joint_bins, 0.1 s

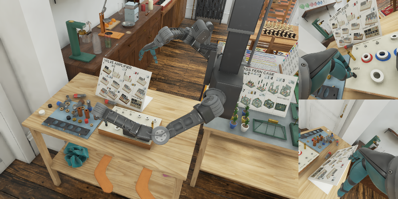R joints 111 25 -76 99 -104 99 -109, 515 -24 1183, 0 0 -100, 100 0 0, 96, tips 15 -12 123, 21 106 124, 4 106 125, -13 107 122. L joints 58 42 -29 61 84 -86 -56, 651 371 926, 2 -6 -100, -49 87 -6, 0, tips 15 -38 124, 16 -55 126, 6 -45 66, -10 -42 59. Torso joints 268. Base. Camera 69 1239 1936, 25 -73 -63, -94 -34 3

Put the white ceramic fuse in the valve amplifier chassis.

128 128 128 128 128 128 128 255 128 128 128 128 128 128 128 128 128 128 128 128 128 128 128 128 128 128 128 1 128 128 128 128 128 128 128 128 128 128 128 128 128 128 128 128
